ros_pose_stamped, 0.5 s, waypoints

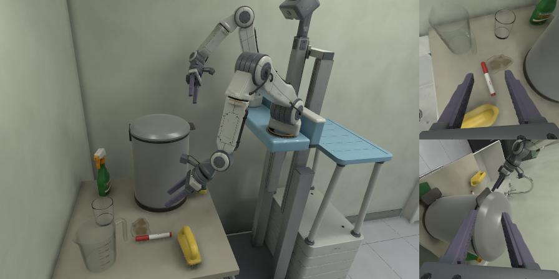R 614 -58 448, 22 80 -56, 45 43 78, 42. L 760 331 205, 65 -23 -72, -25 -96 9, 52. Camera 839 1065 792, -25 -87 -43, -97 24 6
right_pose: {position: {x: 0.6141, y: -0.0585, z: 0.4476}, orientation: {x: -0.256, y: -0.846, z: -0.467, w: 0.013}}
right_gripper: {position: 0.0418}
left_pose: {position: {x: 0.7604, y: 0.3307, z: 0.2051}, orientation: {x: 0.922, y: -0.100, z: 0.364, w: 0.087}}
left_gripper: {position: 0.0524}

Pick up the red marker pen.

right_pose: {position: {x: 0.6222, y: -0.0080, z: 0.3834}, orientation: {x: -0.093, y: -0.863, z: -0.494, w: -0.038}}
left_pose: {position: {x: 0.8162, y: 0.3190, z: 0.0815}, orientation: {x: 0.926, y: -0.064, z: 0.369, w: 0.033}}
